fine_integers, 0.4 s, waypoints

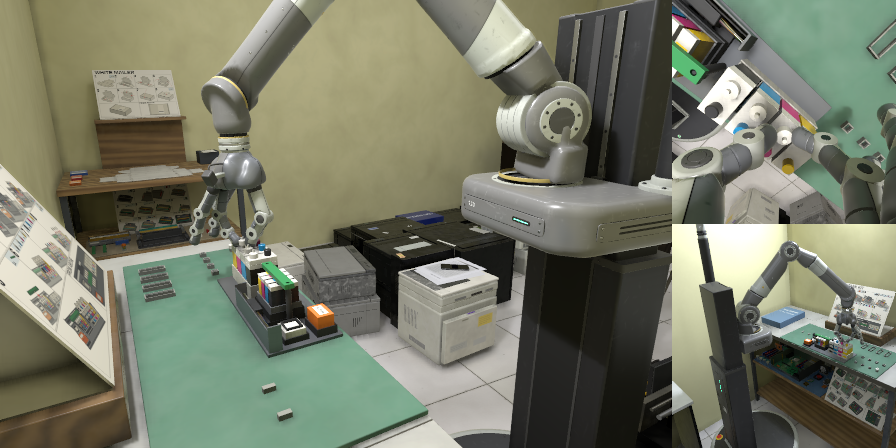R 548 -265 118, 0 1 -100, 74 -67 -1, 12, tips 0 -19 176, 30 98 176, 0 17 178, -30 95 176. Camera 650 628 394, -31 -91 -28, -94 33 -3
54843,-26531,11764,-28630,-12692,-94,1211,0,-1862,17566,3034,9765,17554,0,1679,17762,-3034,9492,17590

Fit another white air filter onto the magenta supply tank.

54844,-26531,11757,-28632,-12694,-96,1931,0,-2262,17572,3034,9725,17573,0,2089,17807,-3034,9451,17608
